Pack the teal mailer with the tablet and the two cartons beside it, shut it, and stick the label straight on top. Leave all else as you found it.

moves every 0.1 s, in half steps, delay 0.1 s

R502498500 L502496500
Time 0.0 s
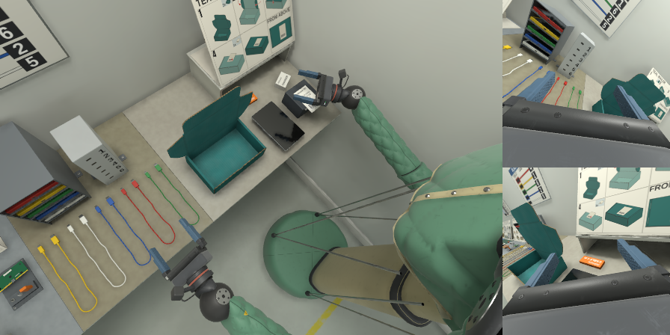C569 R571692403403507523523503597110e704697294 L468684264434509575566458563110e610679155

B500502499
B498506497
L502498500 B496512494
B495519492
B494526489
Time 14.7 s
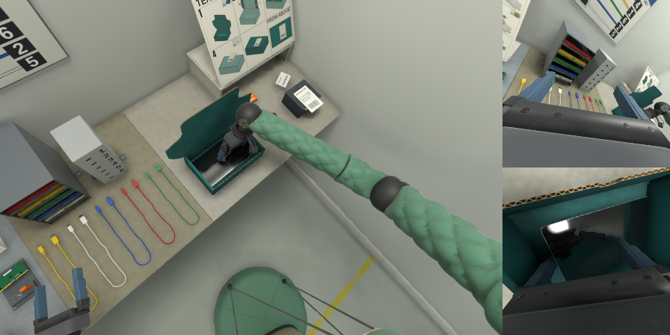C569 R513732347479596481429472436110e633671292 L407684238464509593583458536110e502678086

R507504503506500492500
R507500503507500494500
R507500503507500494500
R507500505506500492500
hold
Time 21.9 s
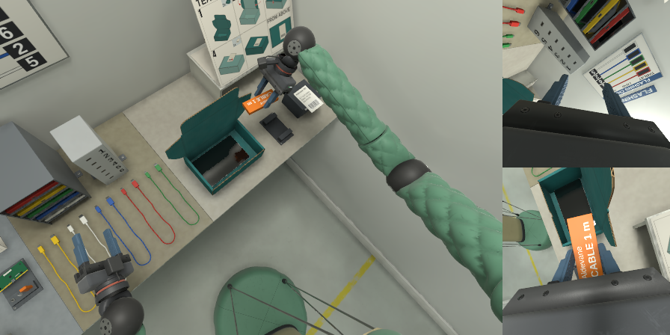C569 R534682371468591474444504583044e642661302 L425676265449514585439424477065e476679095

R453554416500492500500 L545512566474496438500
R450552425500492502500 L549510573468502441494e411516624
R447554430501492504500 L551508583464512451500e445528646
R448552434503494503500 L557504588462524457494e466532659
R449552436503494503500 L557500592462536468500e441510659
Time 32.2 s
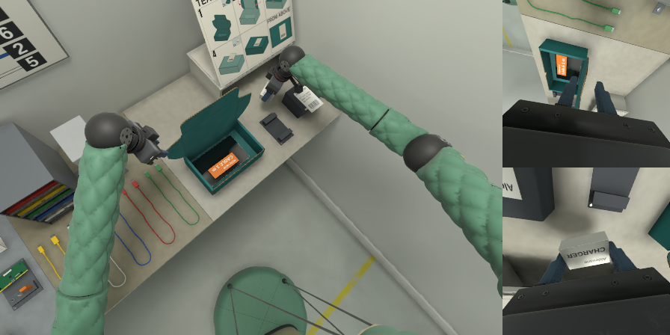C569 R548716407483598510455501411074e650646313 L459680325528593525433500575034e432672192

R472480392505498497500e518514482
R468482392503500497500e511512485
R454484397502504498500
R441490403502508498500
R426490416500516500500
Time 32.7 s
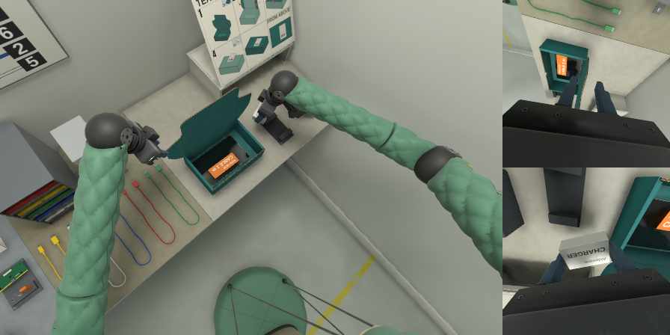C569 R540712379485598514455506411074e657650307 L459680325528593525433500575034e432671192

R415496425497520503500
R408498428497524503500
R409498432497524503500
R409496432497524505500
R411500432497524505500
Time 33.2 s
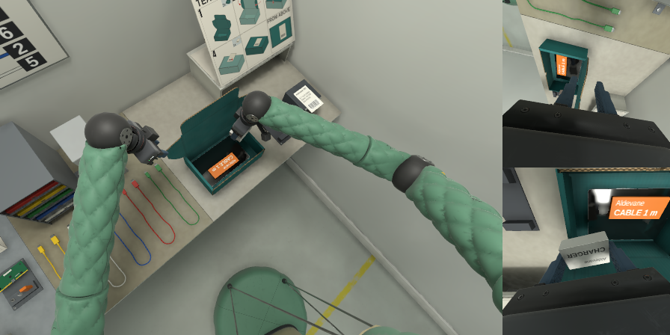C569 R518711360486598515440504420074e643659303 L459680325528593525433500575034e432671192

R414512435497524505500
R424528443498522502500e421528479
R456544467500512502500
R483552487500504502500
R502536498
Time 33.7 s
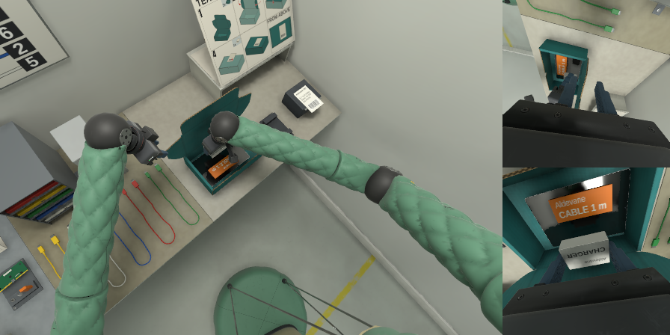C569 R498717345487598516426501433074e626667297 L459680325528593525433500575034e432671192

R504510499
hold
hold
R503522497
R504546499
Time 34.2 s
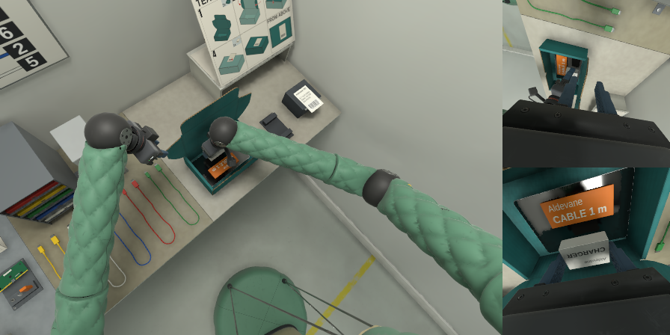C569 R497722345486598516426500433074e625669295 L459680325528593525433500575034e432671192

R504554499
R500540500
R502524498
R503508497500500500515
R504498499
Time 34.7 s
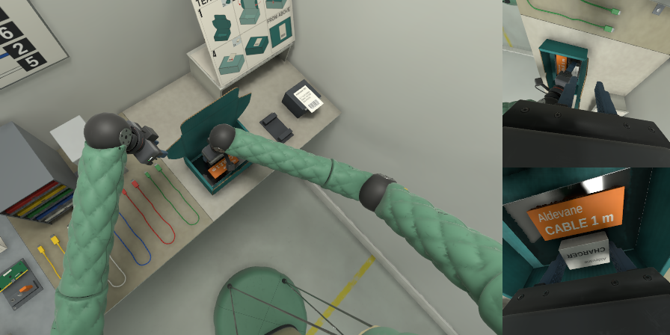C569 R497733345486598516426500433074e624671293 L459680325528593525433500575034e432671192

hold
hold
hold
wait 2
R502470500
R502440500
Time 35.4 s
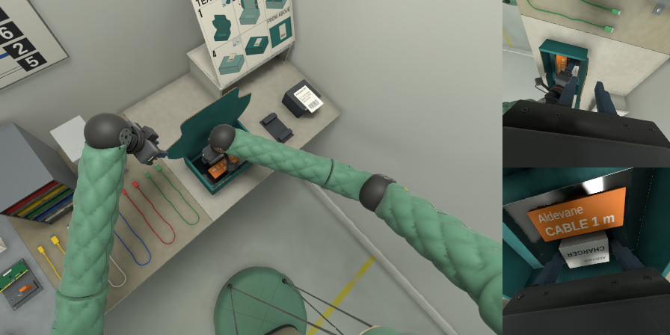C569 R497733345486598516426500433089e624671293 L459680325528593525433500575034e432671192

R504410501498500502500
R510398500493498504493e507476529
R523396503482496510500e521474528
R536398504471494517486e534478523
R548402506460492523500
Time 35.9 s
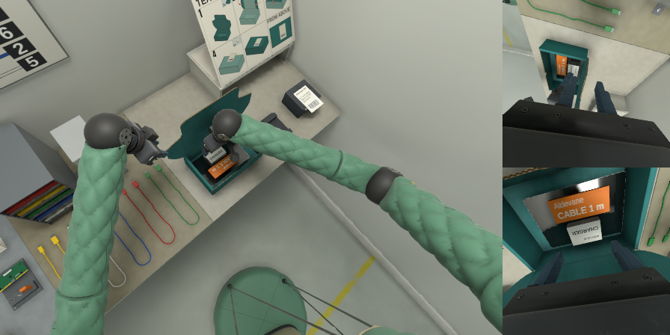C569 R499712345483598510427494432083e628667298 L459680325528593525433500575034e432671192

R553406509459488526492
R555408516461482527500
R555410525467474528492
R558418538480464529500
R556430547492456528494
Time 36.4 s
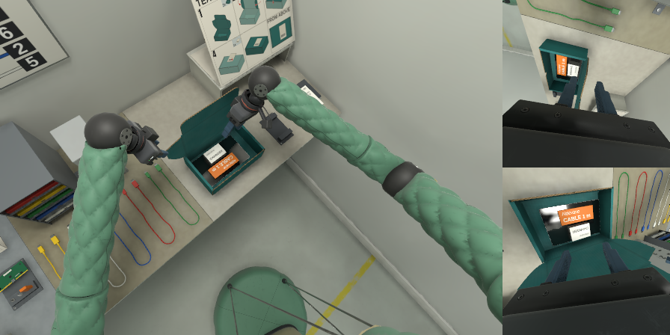C569 R512688349463589474442456431059e640662301 L459680325528593525433500575034e432672192

R549448555506452527500
R542460558516450525495
R540474559522450524500
R533480556524452523491
R528488553525452521500
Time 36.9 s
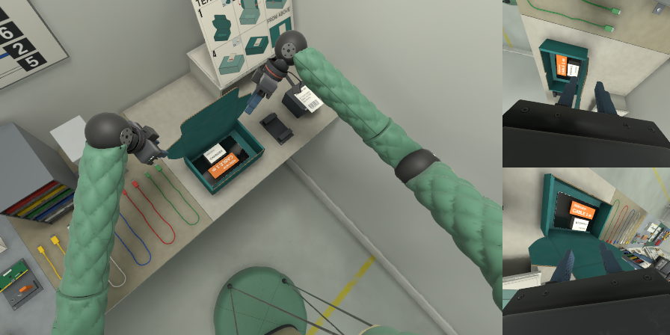C569 R524676362457582462483451414048e646654308 L459680325528593525433500575034e432672192

R527490557528452522500
R523500556526452523500
R519508555525452521495
R512520555527452521500
R507528552526454523500
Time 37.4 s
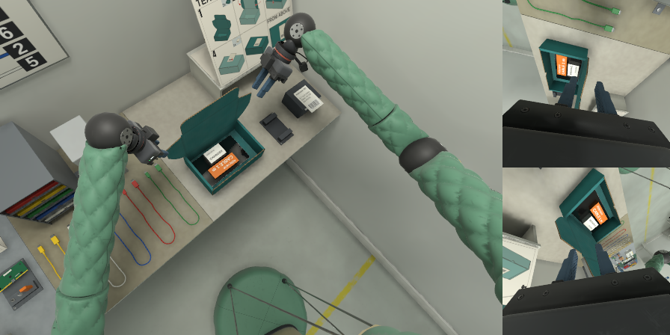C569 R531675379457582461536476410034e646647313 L459680325528593525433500575034e432672192

R504532544523458521500
R502526538520464518500
R501512522514478509500
hold
hold
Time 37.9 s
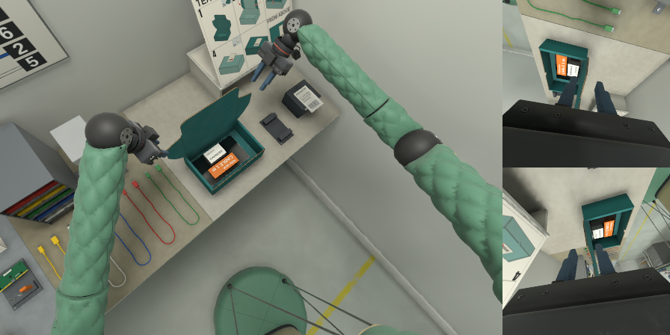C569 R532682391457582461567499425034e640644317 L459680325528593525433500575034e432672192

hold
hold
R500498498
R497498497
hold
